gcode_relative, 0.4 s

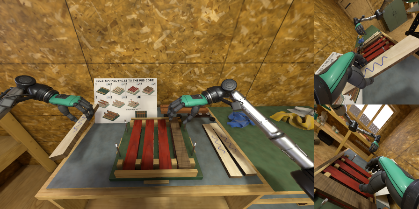R 487 -91 582, -1 43 -90, -6 90 43, 55, tips 15 12 124, 21 82 126, 4 82 125, -13 82 122, -28 84 110. L 506 336 568, 1 -29 -96, -8 95 -29, 42, tips 16 -19 124, 20 -75 125, 4 -75 125, -12 -75 122, -27 -72 109. Base. Head 0 26. Camera 135 0 871, 85 0 -52, 0 -100 0

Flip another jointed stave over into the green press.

T1 G91 G1 X-10.2 Y9.9 Z32.6 A15.9 B0.6 C0.0 S55.1
T2 G91 G1 X-3.7 Y-72.5 Z36.8 A-16.4 B-0.8 C-0.7 S27.0
